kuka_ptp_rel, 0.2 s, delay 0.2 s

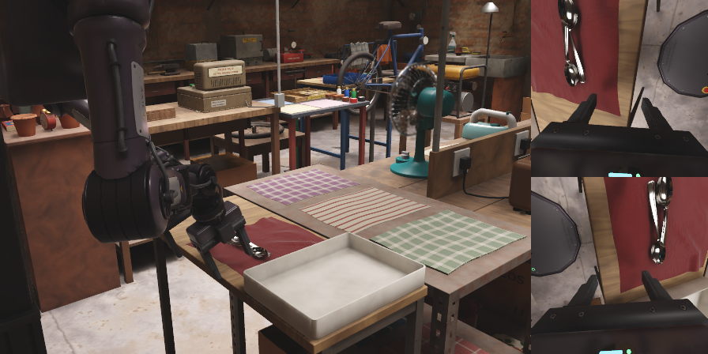R joints -11 23 -52 104 29 -65 -62, 328 -73 31, 34 0 -94, 94 -1 34, 76. L joints 19 40 -81 105 -10 -65 2, 318 86 24, 34 0 -94, -94 1 -34, 76. Torso joints 942. Base. Camera -176 -902 526, 56 77 -30, 80 -59 -3

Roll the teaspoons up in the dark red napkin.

R: PTP_REL {A1 -0.16, A2 -0.75, A3 0.58, A4 -2.03, A5 -1.13, A6 1.60, A7 0.58}
L: PTP_REL {A1 0.33, A2 -0.63, A3 -1.06, A4 -1.60, A5 1.16, A6 0.94, A7 -0.32}
